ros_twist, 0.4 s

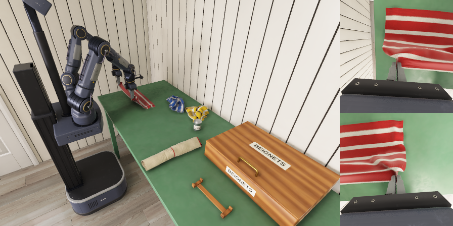R 425 -63 127, 0 0 -100, 1 -100 0, 3. L 423 251 126, 0 0 -100, 1 -100 0, 3. Base. Camera 19 -1288 794, 43 72 -55, 85 -52 -1

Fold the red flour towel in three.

right_twist: {linear: {x: 0.074, y: 0.001, z: -0.001}, angular: {x: 0.00, y: 0.05, z: 0.00}}
right_gripper: {position: 0.003}
left_twist: {linear: {x: 0.073, y: 0.002, z: -0.001}, angular: {x: 0.00, y: 0.04, z: 0.00}}
left_gripper: {position: 0.003}
cmd_vel: {linear: {x: 0.000, y: 0.000}, angular: {z: 0.000}}
